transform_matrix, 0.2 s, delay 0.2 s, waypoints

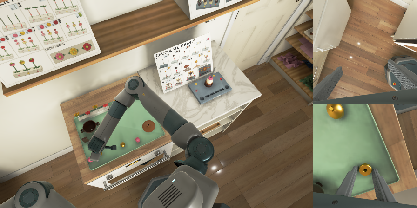R 574 -23 891, 24 10 -97, -38 93 0, 42. L 560 555 1071, 0 0 -100, 0 -100 0, 128. Base. Camera 119 8 2063, 25 -38 -89, -85 -52 -2
right matrix: -0.893 -0.377 0.244 0.574 -0.365 0.926 0.096 -0.023 -0.262 -0.003 -0.965 0.891; gripper: 0.042
left matrix: 1.000 -0.001 -0.002 0.560 -0.001 -1.000 0.000 0.555 -0.002 0.000 -1.000 1.071; gripper: 0.128
base: 0.000 0.000 0.000

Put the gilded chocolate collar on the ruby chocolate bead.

right matrix: -0.893 -0.377 0.244 0.574 -0.365 0.926 0.097 -0.023 -0.263 -0.002 -0.965 0.891; gripper: 0.032
left matrix: 1.000 -0.001 -0.001 0.560 -0.001 -1.000 0.000 0.555 -0.001 0.000 -1.000 1.071
base: 0.000 0.000 0.001
